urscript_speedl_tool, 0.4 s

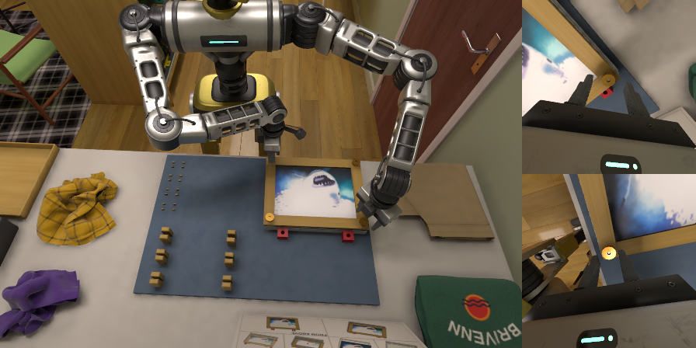R 33 828 578, 0 100 0, -4 0 -100, 34. L 308 826 351, 0 100 0, 53 0 -85, 56. Base. Camera 1726, 0 86 52, 100 0 0

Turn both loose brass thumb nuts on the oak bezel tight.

speedl(in_tool([-0.117, -0.026, -0.171, 0.00, 0.00, 0.00]), a=5) # right
rq_move(83) # right
speedl(in_tool([0.119, 0.029, -0.171, 0.00, 0.00, 0.00]), a=5) # left
rq_move(82) # left
set_base([0.000, 0.000, 0.000])
